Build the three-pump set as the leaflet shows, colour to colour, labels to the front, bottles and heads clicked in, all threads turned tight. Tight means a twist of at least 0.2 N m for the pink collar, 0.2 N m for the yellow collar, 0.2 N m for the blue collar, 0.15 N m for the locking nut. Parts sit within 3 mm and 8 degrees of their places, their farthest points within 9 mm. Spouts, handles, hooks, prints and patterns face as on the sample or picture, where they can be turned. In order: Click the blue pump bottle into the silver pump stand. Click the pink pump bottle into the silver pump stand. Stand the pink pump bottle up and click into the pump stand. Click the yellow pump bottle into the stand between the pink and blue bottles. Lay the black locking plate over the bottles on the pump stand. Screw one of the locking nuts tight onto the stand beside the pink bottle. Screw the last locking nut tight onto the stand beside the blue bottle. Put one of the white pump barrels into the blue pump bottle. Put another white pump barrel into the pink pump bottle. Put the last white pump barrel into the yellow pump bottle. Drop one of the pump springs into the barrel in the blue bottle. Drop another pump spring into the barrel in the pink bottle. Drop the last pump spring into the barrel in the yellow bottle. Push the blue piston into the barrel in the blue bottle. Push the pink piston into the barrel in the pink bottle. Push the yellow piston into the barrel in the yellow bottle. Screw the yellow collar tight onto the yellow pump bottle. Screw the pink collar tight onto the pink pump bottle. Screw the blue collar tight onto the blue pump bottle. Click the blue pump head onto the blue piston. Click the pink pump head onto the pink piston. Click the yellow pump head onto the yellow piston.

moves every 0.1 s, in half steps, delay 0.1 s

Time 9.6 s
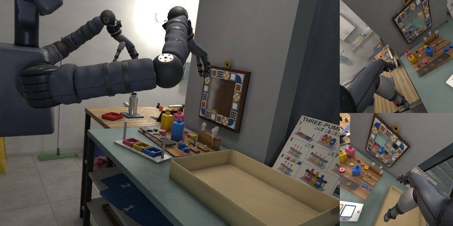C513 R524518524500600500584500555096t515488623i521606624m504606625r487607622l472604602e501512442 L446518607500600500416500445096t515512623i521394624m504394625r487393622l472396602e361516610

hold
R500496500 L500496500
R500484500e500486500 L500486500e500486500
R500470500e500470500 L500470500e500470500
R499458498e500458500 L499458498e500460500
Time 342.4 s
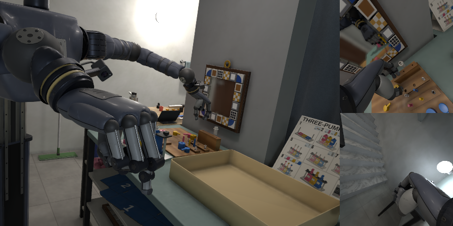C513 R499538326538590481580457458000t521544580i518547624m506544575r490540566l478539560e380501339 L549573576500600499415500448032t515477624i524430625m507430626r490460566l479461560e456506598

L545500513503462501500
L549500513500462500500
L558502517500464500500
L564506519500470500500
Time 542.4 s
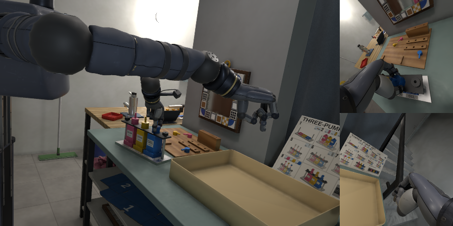C513 R565538417543590506590457510000t521544580i518547624m506544575r490540566l478539560e460501361 L497579529501600500477500403024t516473624i523434624m505434624r490460562l479460556e469504575

L501518502500580500500i499513497r500500497l500500498e482476534
L501516502501592502500r500500497l500500498e472478546
L501518502499594503500e464476553
L501518502499596503500r500499498l500499498e456474559
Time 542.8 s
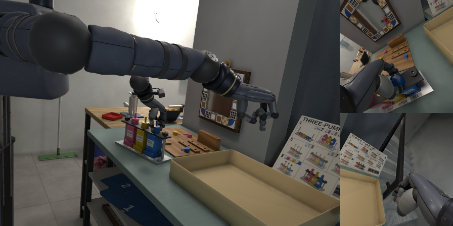C513 R565538417543590506590457510000t521544580i518547624m506544575r490540566l478539560e460501361 L497579529501600500428501431024t516473624i524434625m505435624r491460559l479460553e465499582

L500516500501596502500
L500518500501594502500e438506571
L498518501499594503500r499499499l500499499e429522571
L498518501499596503500e434512559
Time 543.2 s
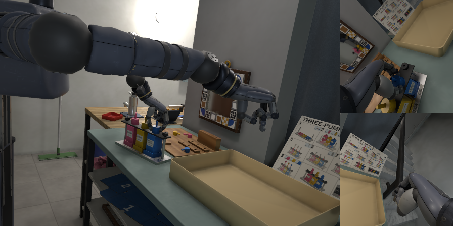C513 R565538417543590506590457510000t521544580i518547624m506544575r490540566l478539560e460501361 L497579529501600500400501494024t515473624i524435625m506435624r491459557l479459552e454495595

L498518501500596500500e455484535
L498518501501596502500r500498499e488448502
L498518501499584503500e514426475
L501516502498548501500e517452476
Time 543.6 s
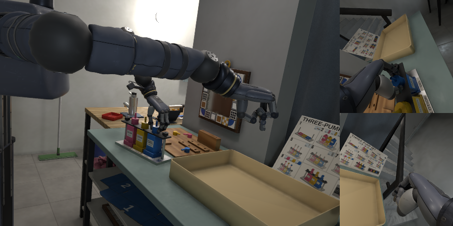C513 R565538417543590506590457510000t521544580i518547624m506544575r490540566l478539560e460501361 L497579529501600501420500560024t515473624i524435625m506435624r490458556l478458551e445489602

Le510488488
hold
hold
L498512501t501482495i499508498m500508497
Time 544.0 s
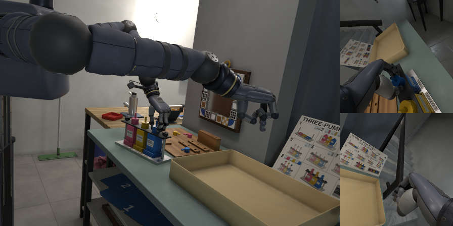C513 R565538417543590506590457510000t521544580i518547624m506544575r490540566l478539560e460501361 L497579529501600500428501570024t515474624i524435625m506435624r490457556l478458551e447481599

L498510501t500496499i500502499m500502499e498512505
L499506503t500501500i500499500m500499500e494512510
L499500503t500502500i500498500m500498500e495510507
L498498501t500503500i500497500m500497500e495506507
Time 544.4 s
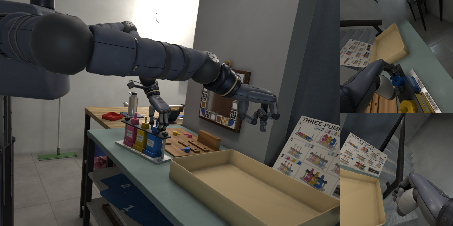C513 R565538417543590506590457510000t521544580i518547624m506544575r490540566l478539560e460501361 L497579529500600500428501570027t515476624i524433625m506434624r490457556l478458551e446482599

L498496501500494500500t500505500i500495500m500495500r500500501l500500501e490514512
L497498499501466502500t500504500i500494500m500494500r500502504l500502503
L497500499501434502500m501495501r500501503l501503504
L501498502499412498500t500500501r500502506l500501503
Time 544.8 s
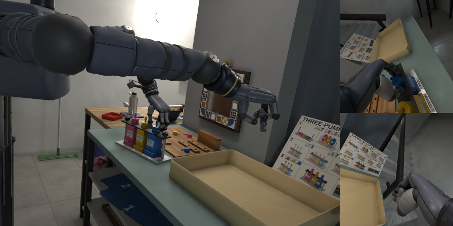C513 R565538417542590506590457510000t521544580i518547624m506544575r490540566l478539560e460501361 L496579528499600500417499556037t515480624i524427625m506428624r490458558l478459553e444487603

L504498503499402498500r500500504l500500502
L502498499500398500500r500500504l500500502e554536461
L501500497502398499500r500500502
L501500497502398499500r500500502l500500502e572526431
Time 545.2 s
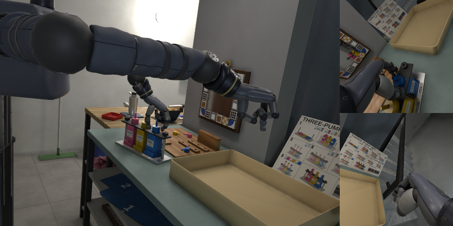C513 R565538417543590506590457510000t521544580i518547624m506544575r490540566l478539560e460501361 L496578529500600499401500487039t515480625i524426625m506426625r490459563l478460556e448500601

L500502500503398501500r500500502e570520423
L500500500501398502500l500500502e562520420
L499500498501398502500r500501501
L497502499501424502500l501500501
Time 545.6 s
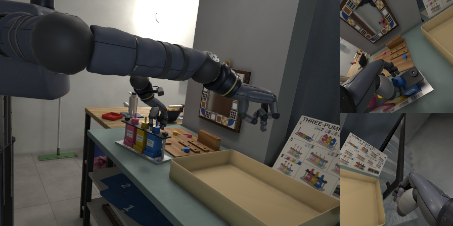C513 R565538417543590506590457510000t521544580i518547624m506544575r490540566l478539560e460501361 L497578529501600499437500422039t515480625i524426625m506426625r490459566l478460558e462505586

L499500498503466501500
Ll501501501
hold
Lt500498499
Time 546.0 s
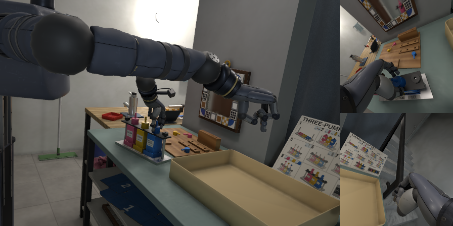C513 R565538417542590506590457510000t521544580i518547624m506544575r490540566l478539560e460501361 L497578529501600500459500409039t515480625i524426625m506426625r490460566l479461559e466510580

L498502501t500494499i500508500m500505500
L498502501500504500500t500495500i500509500
L499502503i500504500m500505500
L499500503500504500500t500502500i500503500m500505500
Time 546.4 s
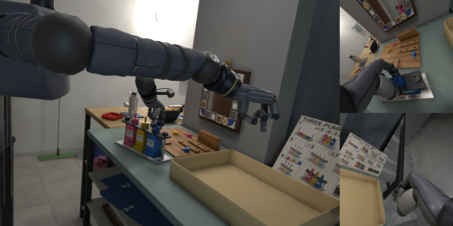C513 R565538417542590506590457510000t521544580i518547624m506544575r490540566l478539560e460501361 L496578529501600500457500410029t515476624i524433625m506431625r490460566l479461560e465510580

L501500502500506500500t500499500i499500500m499500500
L501502502500506500500t500487497i499505499m500504498r500500498l500500498
L500504500500506500500t501476493i498510497m500508496r500500497l500500497
L498510501500506500500t502472491i498513496m500511496r500500497
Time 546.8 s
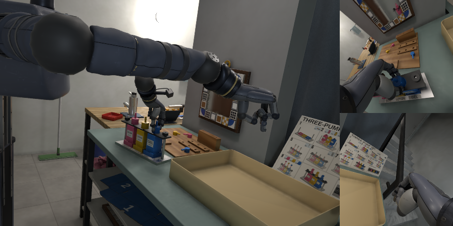C513 R565538417543590506590457510000t521544580i518547624m506544575r490540566l478539560e460501361 L496578529500600500454500411027t516475624i523434625m506434624r490460565l479461559e465509581

L499514503500506500500r500500497l501499497
L499518503t502474491i499514496m499511496r500500497e500502500
L499520503499522503500r500500497l501499498e495496507
L499520503499552503500r500500497l500500498e483486527
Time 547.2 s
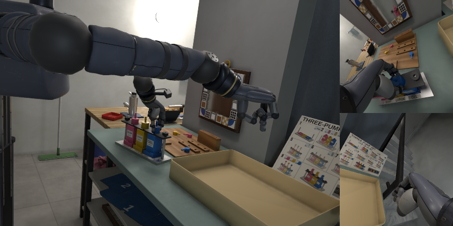C513 R565538417543590506590457510000t521544580i518547624m506544575r490540566l478539560e460501361 L496579529501600500451501413024t516474624i524434625m506435624r490460562l479460555e465509581

L499518503501570502500t503474492i498513497l500500498e475480538
L499518503501574502500r500499497l500500498e466484547
L499518503499576503500e460484548
L499518503499576503500e456482550
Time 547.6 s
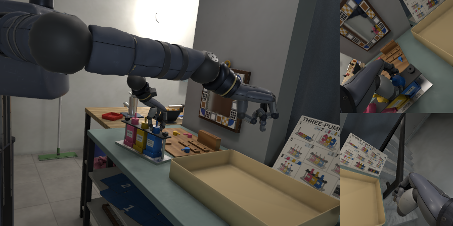C513 R565538417543590506590457510000t521544580i518547624m506544575r490540566l478539560e460501361 L497579529501600500418501443024t515474624i524435625m505435623r491460558l479460553e460504589

L499518503501556502500t503473491r499499499l500499499e466490538
L497518504501526502500
hold
L499518503i498513496r500498499l500499499
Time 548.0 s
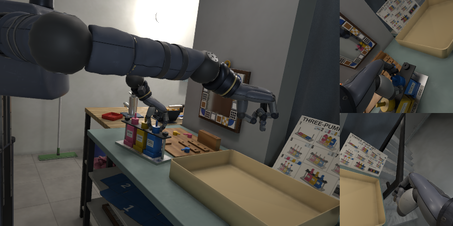C513 R565538417543590506590457510000t521544580i518547624m506544575r490540566l478539560e460501361 L497579529501600500402501479024t515474624i524435625m505435623r490459557l479459552e453500596

hold
L499518503499522503500
L499518503499556503500e465488532
L497518504501580502500e454482538
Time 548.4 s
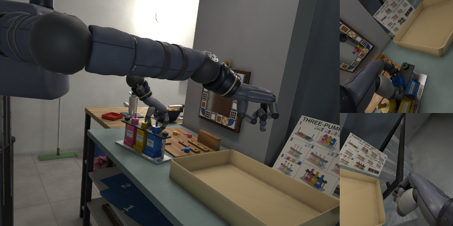C513 R565538417543590506590457510000t521544580i518547624m506544575r490540566l478539560e460501361 L497579529501600500401501485024t514474624i524435625m505435623r490457556l478458551e452500598

L497518504501586502500e455484535
L496520502502586504500e469480523
L496520502500586504500e495456498
L498518501499564503500
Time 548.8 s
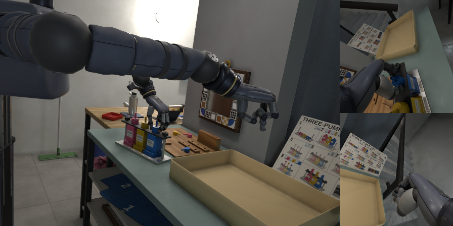C513 R565538417543590506590457510000t521544580i518547624m506544575r490540566l478539560e460501361 L497579529501600500414500551024t514473623i524435625m505434624r490457556l478458551e443494604

L499516503500530500500
hold
hold
L499514503t503481495i498509498m500507498
L499510503t501494499i499503499m500502499e499512503
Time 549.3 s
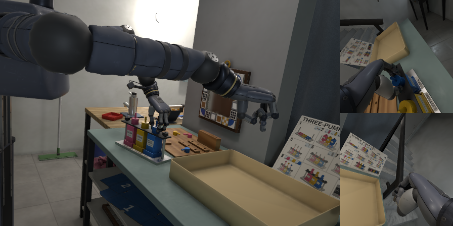C513 R565538417543590506590457510000t521544580i518547624m506544575r490540566l478539560e460501361 L497579529501600500427501568024t514474623i524435625m505435624r490457556l478458551e444487602

L499506503t500501500i500499500m500499500e495514507
L499502503t500502500i500498500m500498500e493512508
L499498503t500503500i500497500m500497500e494508505
L498496501498494501500t500504500i500495500m500496500e494512505
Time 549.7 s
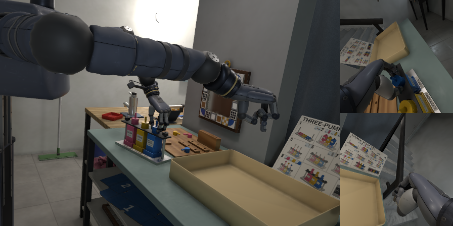C513 R565538417543590506590457510000t521544580i518547624m506544575r490540566l478539560e460501361 L497579529501600500427500568028t514476624i524433625m505432624r490457556l478458551e443488603

L497498499501468502500t501504500i500494500m500495501r500501502l500501501
L497500499501440502500m501497501r500502506l501502505
L501500502499420498500m501498501r500501504l500502504
L503498501499408498500t500501501r500503504l500500504e529544482
